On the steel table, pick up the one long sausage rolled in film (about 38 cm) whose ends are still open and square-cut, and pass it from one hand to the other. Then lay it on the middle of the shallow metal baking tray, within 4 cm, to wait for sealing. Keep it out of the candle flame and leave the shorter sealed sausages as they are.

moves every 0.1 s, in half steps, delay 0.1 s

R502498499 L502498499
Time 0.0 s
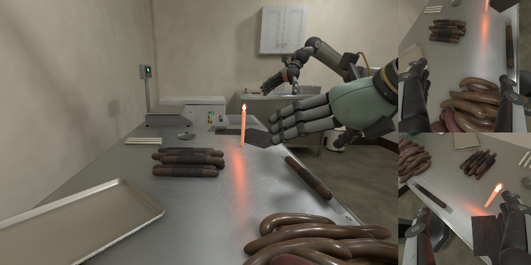C516 R589520488442564450435500576126t500425645i523574647m500574647r477574647e697507522 L553529345471566569595525516126t500576645i523426647m500426647r477426647e629524270

R503500496504496503500t500503500i500496500m500496500r500496500 L500500504t500496500i500504500m500504500r500504500
R505504491510490506500t500507500i500493500m500493500r500493500e512484501 L495500512498502501500t500492500i500508500m500508500r500508500e495488498
R507510483522480514500t500510500i500490500m500490500r500490500e514478502 L485502523497504504500t500490500i500510500m500510500r500510500e488476495
R510514475535470521500t500511500i500490500m500490500r500490500 L476504537496506506500t500489500i500510500m500510500r500510500e472474494
R510520466544460525500t500509500i500490500m500490500r500490500 L467508550495510507500t500491500i500510500m500510500r500510500e442480495
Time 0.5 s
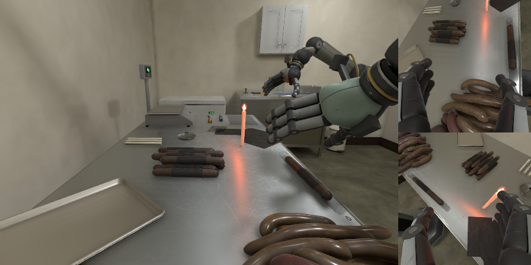C516 R589522486443566452428487568114t500433646i523565647m500565647r477565647e699504522 L550530349472567569595527513114t500567645i523435647m500435647r477435647e627521270

R508522462549454527500t500507499i500489499m500489499r500489499 L457510561493512508500t500492500i500511500m500511500r500511500
R507522461552450528500t500506499i500489499m500489499r500489499 L447512573493512508500t500494500i500511500m500511500r500511500
R509524460551448526500t500506500i500491500m500491500r500491500 L444512581491514509500t500494500i500510500m500510500r500510500
R511524459551446526500t500507500i500496500m500496500r500496500 L441512585492514511500t500494500i500504500m500504500r500504500
R511524459550446524500t500508499i500497500m500497500r500497500 L439512585492514511500t500493499i500503500m500503500r500503500e384470531
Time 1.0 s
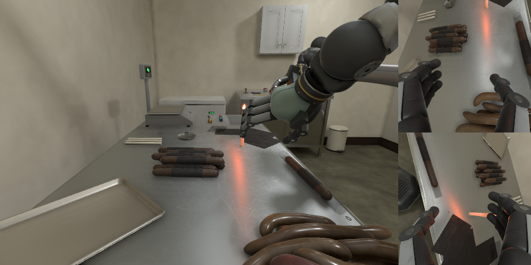C516 R591529476446574460417447515090t500442645i523550646m500550646r477550646e698502522 L536533368476570567594534499089t500557646i523450647m500450647r477450647e605514271

R512522461549444523500t500501500i500497500m500497500r500497500 L440512587492516511500t500499500i500502500m500502500r500502500e380476541
R512522461549442523500t500513500i500490500m500490500r500490500 L439514588490516512500t500488501i500509500m500509500r500509500
R510524462546442522500t500499500i500499500m500499500r500499500 L439512585490516512500t500500499i500501500m500501500r500501500
R511524459547442519500t500503500e477478494 L441512585492516511500t500497499
R511522459547442519500i500504500m500504500r500504500e472472489 L446510580491518513500t500500499
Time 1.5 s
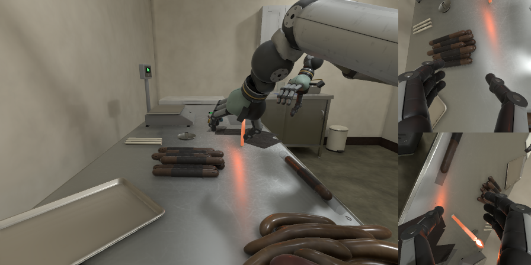C516 R593536465450580467440440447076t500450645i523544646m500544646r477544646e693498521 L520538392479573565589541482077t500550646i523455647m500455647r477455647e574507283

R511522459546440517500 L453508572489522514500
R514524460546440516500 L465502560487528515500
R513524458545438514500 L480498545486534518500
R511524459544438512500 L496492529486540520500
R511524459544436512500e464456477 L507488514483546524500
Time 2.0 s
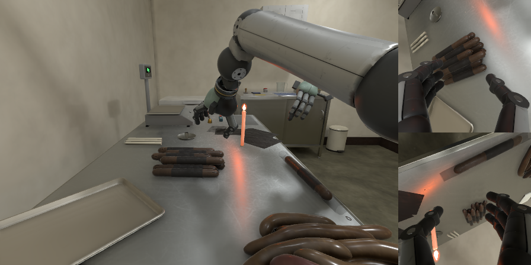C516 R595543454454586476490468406079t500450645i523547646m500547646r477547646e685492518 L510539408486578561575549455079t500550645i523453647m500453647r477453647e554505302

R510522462543436510500e468448476 L514484506482550522500
R512522461542436508500e460460473 L521482501482552522500
R509520464535444507500 L521486501485546519500e483486529
R506516472527456505500 L516488501489538514500e490478521
R509514478521464503500 L513488500490532512500e494472514
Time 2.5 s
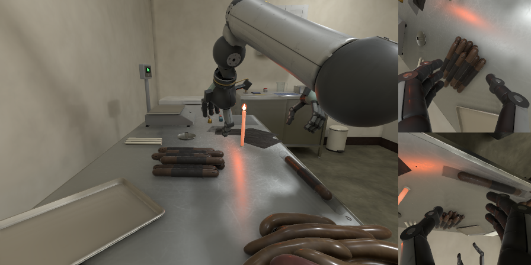C516 R596549444459590484545505411079t500450645i523547646m500547646r477547646e675482512 L513537409496584554537551422079t500550645i523453647m500453647r477453647e548502311

R508512480521464503500 L514490497490530512500e496470511
R508514476524458504500 L516490497491534513500e500464509
R509518469530450503500 L519488497491542513500e500456513
R509520464534442501500 L516484497489546514500e500448518
R508522462534436501500 L518486496489546514500e501448520
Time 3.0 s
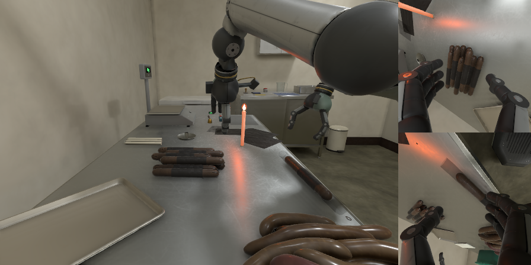C516 R598554438462592491576525440079t500450645i523547646m500547646r477547646e667478506 L517534409503588547502547412079t500550645i523453647m500453647r477453647e548494314

R510524462534434501500 L519488497492544511500e501456520
R509520464531440500500 L517490498493538508500e500466518
R509516469526450498500e469464451 L513490500495530507500e499470516
R507512479519466497500e482460460 L509492500496520506500e501480511
R505506488511478499500e489476474 L509496500499512503500e501490511
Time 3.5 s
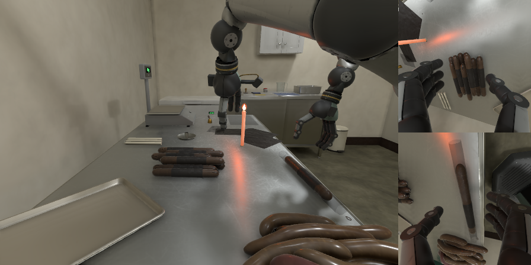C516 R599560429467594498594533496079t500450645i523547646m500547646r477547646e655472494 L521532409510591540467540415079t500550645i523453647m500453647r477453647e548483318

Re496496493 Le498494505
R503498501500498500500
L503498501
hold
hold
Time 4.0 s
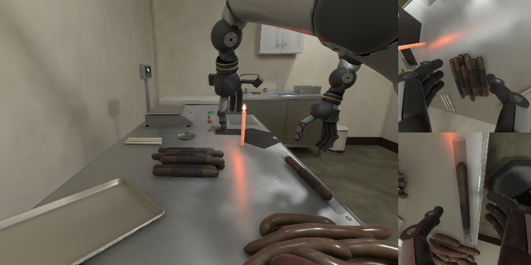C516 R599561428468595499595532503079t500450645i523547646m500547646r477547646e654468490 L521532409510591539463540416079t500550645i523453647m500453647r477453647e548482318

hold
R506498499 L506496499
hold
hold
L504496500
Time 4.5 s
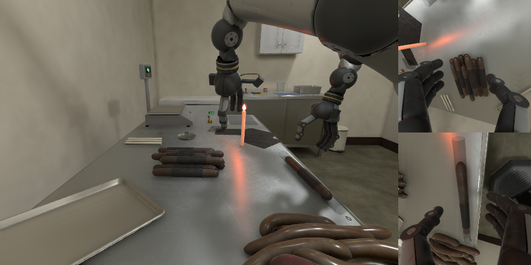C516 R600561428468595499595533503079t500450645i523547646m500547646r477547646e654468491 L522531408510591539464540416079t500550645i523453647m500453647r477453647e548482318

hold
Rt500502500i500499500m500499500r500499500
R500506500t500506500i500495500m500495500r500495500
R496518500t500509500i500492500m500492500r500492500
R487538500t500511500i500489500m500489500r500489500
R479558502t500509500i500489500m500489500r500489500
R475570503t500505500i500495500m500495500r500495500
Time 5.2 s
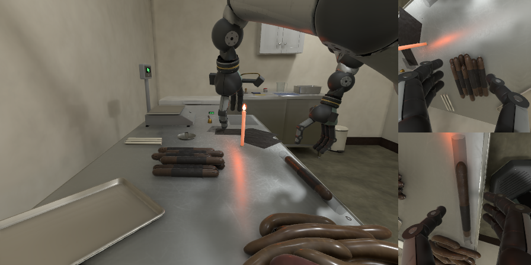C516 R598565428468595499595532503065t500457645i523540646m500540646r477540646e652471490 L522531408510591539464540416079t500550645i523453647m500453647r477453647e548482318

R475572503t500504500i500496500m500496500r500496500
R480560501t500501500i500499500m500499500r500499500
R487546500t500509498i500495499m500495499r500495499
R493528499501498502500t500502500i500498500m500498500r500498500
R497516499t500505499i500498500m500498500r500498500
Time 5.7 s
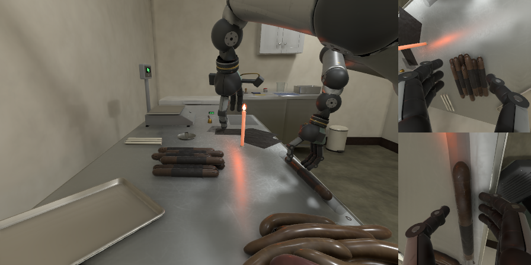C516 R591582428468595499595532503052t500463645i523533646m500533646r477533646e645483489 L522531409510591539464540416079t500550645i523453647m500453647r477453647e548482318

R500506500t500500501i500501501m500501501r500501501
hold
Rt500499500
Rr500501500
Rt500502500i500499500m500499500r500499500
Rt500505500i500495500m500495500r500495500
Rt500509500i500492500m500492500r500492500
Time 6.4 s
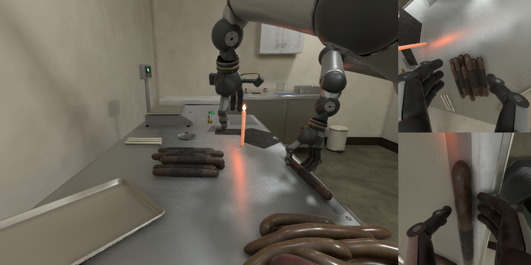C516 R591584428468595499595532504047t500467645i523531647m500531647r477531647e644485489 L522531408510591539464540416079t500550645i523453647m500453647r477453647e548482318

Rt500511500i500489500m500489500r500489500
Rt500512500i500489500m500489500r500489500
Rt500504500i500499500m500499500r500499500
Rt500512496i500495498m500496498r500496498
Rt500525489i500489496m500489496r500490496
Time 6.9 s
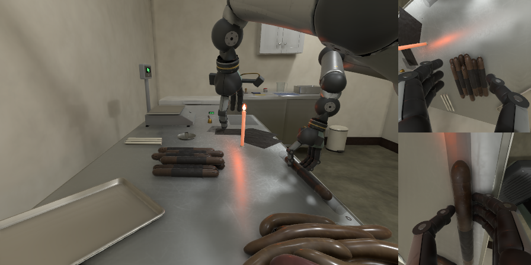C516 R591584428467594499594533504031t500474646i523523647m500523647r477523647e644485489 L522531408510591539464540416079t500550645i523453647m500453647r477453647e548482318

Rt500532484i500483494m500483494r500484494
R502500499i500483494r500484494
Rt500531484i500480493m500481493r500481493
Rt500531485r500481494
R503500501
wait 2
R503492501 Lt500496500i500502500m500502500r500502500
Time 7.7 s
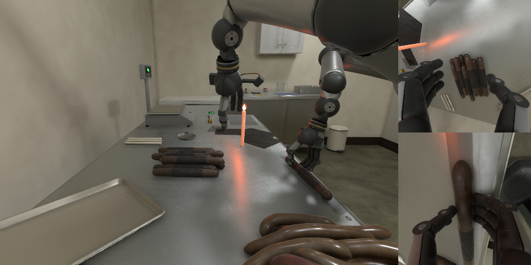C516 R591584428467594499594533504028t500477644i523523647m500523646r477522646e644485489 L522531408510591539464540416079t500550645i523453647m500453647r477453647e548482318

R502482499 Lt500494500i500505500m500505500r500505500
R496462500
R489442501e512462497 Li500505500m500505500r500505500
R479424502500496500500e516454497 L514498497498504501500i500505500m500505500r500505500
R468420502499490498500e516458497 L528498498499508503500t500496500i500505500m500505500r500505500
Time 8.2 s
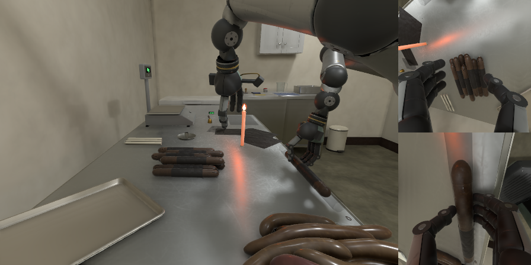C516 R589577428467595499594533504028t500477644i523523646m500523646r477523647e645480488 L522531409510591539464540416070t500545645i523457647m500457647r477457647e548482318

R455428504499482498500e513468496 L548498499499514503500t500496500e506498490
R445440505500474500500e505478493 L568500498497518504500t500499500i500501500m500501500r500501500e509498487
R438450506498468501500e499486489 L585500496497524504500t500494500i500503500m500503500r500503500e509500487
R434456506498464501500 L596500495497528504500t500499500i500501500m500501500r500501500e507500488
R432460507498464501500 L600500495497530504500t500497500i500502500m500502500r500502500
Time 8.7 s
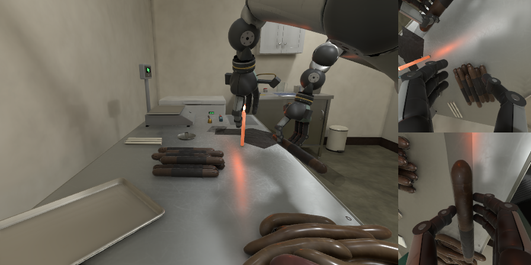C516 R576560430469595493592532522028t500477644i523523646m500523646r477523647e648472486 L536532408513592536451537421062t500541645i523462647m500462647r477462647e550482315

R432460507498464501500 L598500496499530503500t500499500i500499500m500499500r500499500
R433460508498464501500 L588508497499528503500
R435458508497464504500 L576516501499522503500
R440462505497466504500 L557528508500514500500
R449468505497472504500 L539538512499508498500
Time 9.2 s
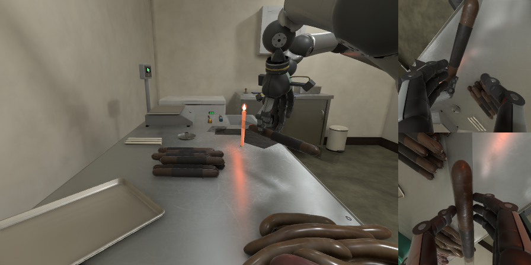C516 R557550431473595482580532551028t500477644i523523646m500523646r477523647e644469478 L559534406517594531431534436059t500539645i523462647m500462647r477462647e551482313

R464476504499480503500 L524542513499504498500
R481484503499488503500 L515538513
R494492501499494503500 L510528511
L507516505
L505506502
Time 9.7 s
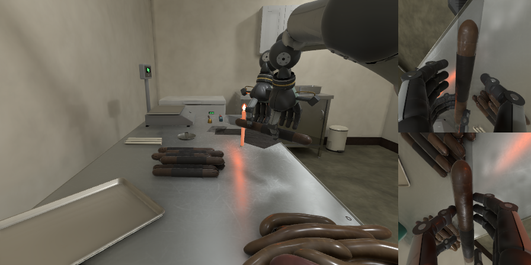C516 R548545432475594477569534564028t500477644i523523646m500523646r477523647e640469472 L565544409519594529429534438059t500539645i523462647m500462647r477462647e549484315

Le503496496
R504496498
L503498501
Lt500498500i500502500m500502500r500502500
Lt500495500i500505500m500505500r500505500
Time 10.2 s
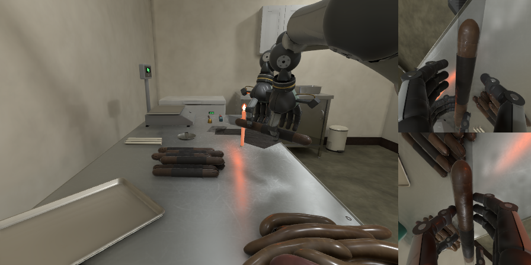C516 R548545432474594477569534564028t500477644i523523646m500523646r477523647e640469472 L565545410519594530429534438059t500539645i523462647m500462647r477462647e549483315

L504500500t500491500i500509500m500509500r500509500
R504498500499500498500 L505500502t500489500i500511500m500511500r500511500
L505500502t500488500i500512500m500512500r500512500
Lt500488500i500512500m500512500r500512500
Lt500487500i500512500m500512500r500512500
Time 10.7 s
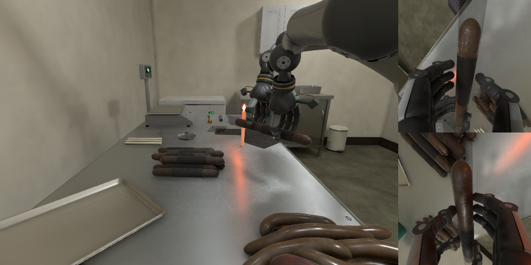C516 R548545432475594477569534564028t500477644i523523646m500523646r477523647e640469471 L566546410519594530429534438035t500528645i523475647m500475647r477475647e549483315

Lt500496499i500502499m500502499r500502499
Lt500484494i500506497m500506497r500506497
Lt500472486i500512494m500512494r500513494
Lt500468483i500517493m500517493r500517493
Lt500470484i500517494m500517494r500517494
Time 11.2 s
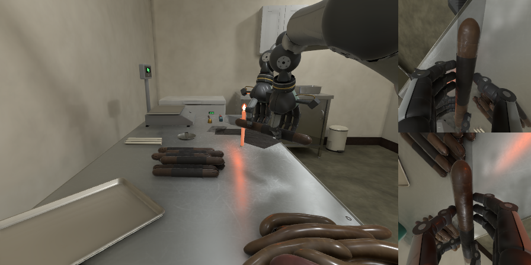C516 R548545432475594477569534564028t500477644i523523646m500523646r477523647e640469471 L566546410519594530429534438028t500523645i523478646m500478646r477478646e549483315

Lt500469485i500519494m500519494r500519494
Lt500469485
Ri500481494r500480493
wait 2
Rt500516494i500490497m500490497r500490497
R504494500t500499500i500499500m500499500r500499500
R505492502i500501500m500501500r500501500
R505492502
R506488504t500501500i500501500m500501500r500501500
R507480505t500500499i500501500m500501500r500501500
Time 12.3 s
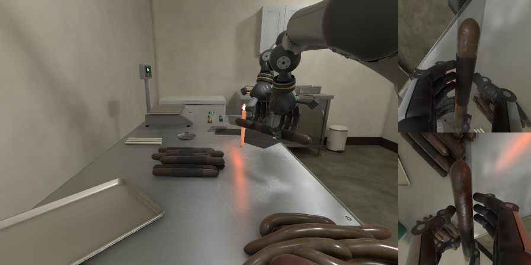C516 R548544432475594477569534564032t500474645i523524647m500524647r477524647e640468472 L566546410519594530429534438027t500523644i523478646m500478646r477478647e549483315

R512464510t500496500i500505500m500505500r500505500
R518450518t500491500i500508500m500508500r500509500 L502498499
R523442533t500488501i500511500m500511500r500511500 L494498496501498502500
R524442548t500486501i500512500m500512500r500512500 L484498495499492503500
R524444566t500486501i500512500m500512500r500512500 L465498488496484502500
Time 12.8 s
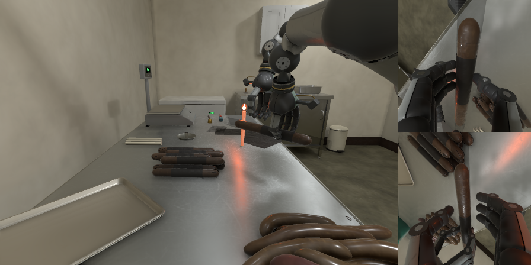C516 R551534437475594477569534564044t500469645i523531647m500531647r477531647e645463473 L565546410519594530429534438027t500523644i523478646m500478646r477478647e549484315

R525452577t500487500i500512500m500512500r500512500 L448500481494476501500
R525460577t500487500i500512500m500512500r500512500 L433502477495470503500
R522466567t500490500i500509500m500509500r500509500 L425502474493466504500
R516474546m500506500 L421502472493464504500
R510484529 L419502471494462505500e502500499
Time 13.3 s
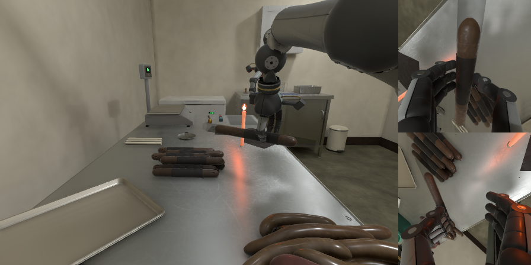C516 R557522455475594476569534563079t500451645i523548647m500548647r477548647e654457479 L549547405512595528445530422027t500523644i523478646m500478647r477478647e549487313

R506492513 L419502471494462505500e504490498
L421500472494464505500e504482500
L421500472495464507500e503488501
L420500473496464506500e500492504
R504498500 L420500473496462506500e498494505
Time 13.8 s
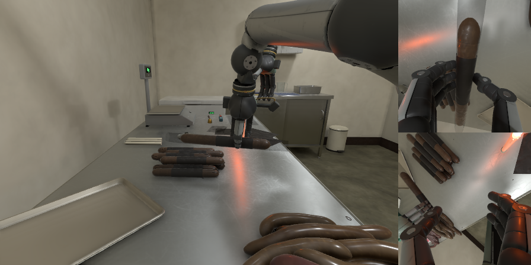C516 R558520459475594476569534564085t500448645i523550647m500551647r477550647e655456480 L527549398500597524474524406027t500523644i523478646m500478647r477478647e550486312

L421500474497462508500e496496506
L420502473499462507500
L421502474499464507500
L421500474502464508500
L422500474502464508500
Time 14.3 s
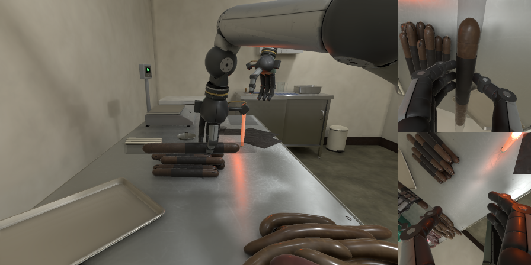C516 R558520459475594477569534564085t500448645i523550647m500551647r477550647e655456480 L504551391489597520508521403027t500523644i523478646m500478647r477478647e549485314

L421500472502464508500
L421500474503464510500
L421500474503464510500e486504525
L421500476504464509500e485504528
L421502476505464511500
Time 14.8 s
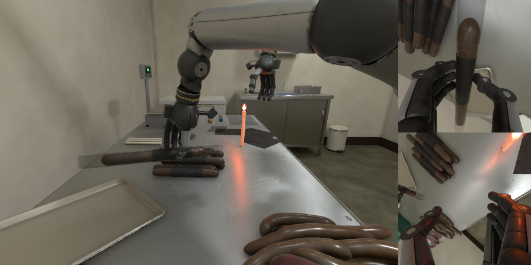C516 R558520459475594477569534564085t500448645i523550647m500551647r477550647e655456480 L481552383477596517538525411027t500523644i523478646m500478647r477478647e547485319

L421500474505464511500
L422500474507464510500r500520492
L421500476507464510500
L421502474508466512500e478516542
L421500476508466512500
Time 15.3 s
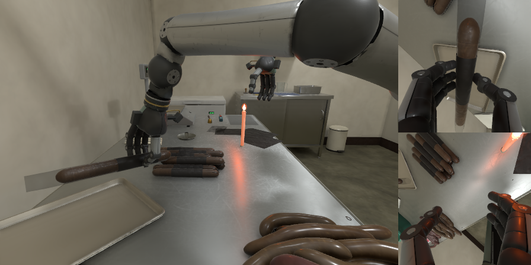C516 R558520459475594477569534564085t500448645i523550647m500551647r477550647e655456480 L458554376466593512564532430027t500523644i523478646m500478647r477478647e543485327

L421502476510466511500
L422500478511466513500
L426508476511468513500
L431514478510470511500
L443530484509474509500
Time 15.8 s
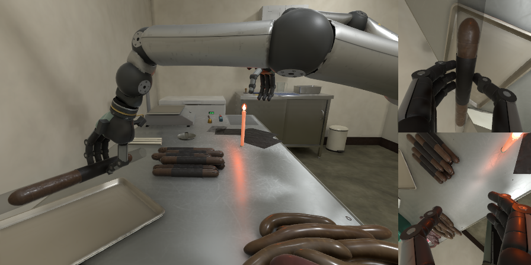C516 R558520459475594477569534564085t500448645i523550647m500551647r477550647e655455480 L436556369456589508579543457027t500523644i523478646m500478647r477478647e539489340

L455546491507478510500
L471554492506484508500
L484554495505488506500
L494540496503492505500
L499524498502496504500
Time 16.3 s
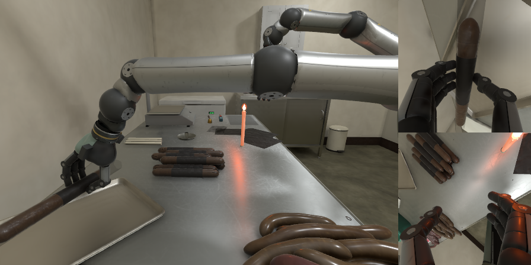C516 R558520459475594477569534564085t500448645i523550647m500551647r477550647e655455480 L423569366449586505583550476027t500523644i523478646m500478647r477478647e536500354

L503508501501498502500
hold
hold
hold
hold
